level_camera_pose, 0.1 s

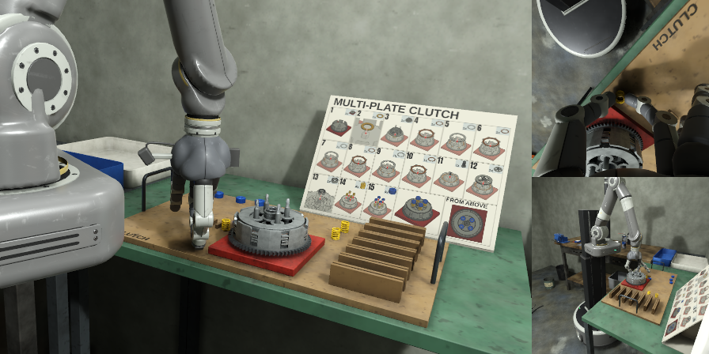R -96 316 791, 0 100 0, -25 0 97, 13, tips 0 -20 176, 30 121 160, 0 17 178, -30 120 161. Camera 360, 2 25 97, 100 -7 0
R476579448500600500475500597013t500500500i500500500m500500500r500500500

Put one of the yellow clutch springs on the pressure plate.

R479573448500600500474500597000t500505499i500493505m500493499r500493505
